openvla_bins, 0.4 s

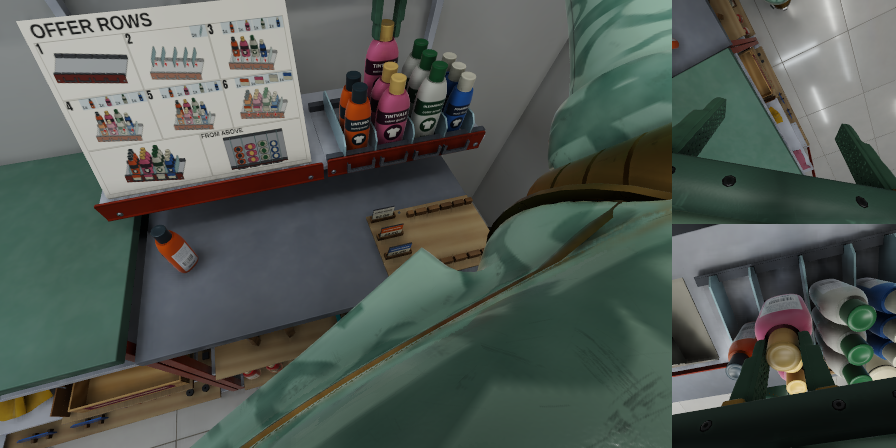R 97 -375 580, 0 55 84, 96 -23 15, 29. L -474 145 33, -1 55 83, -40 76 -51, 110. Base. Head -41 56. Camera 1457, 0 -55 -83

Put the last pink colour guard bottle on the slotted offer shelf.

129 148 154 126 128 128 45 128 128 128 128 128 128 255 128 128 128 128 128
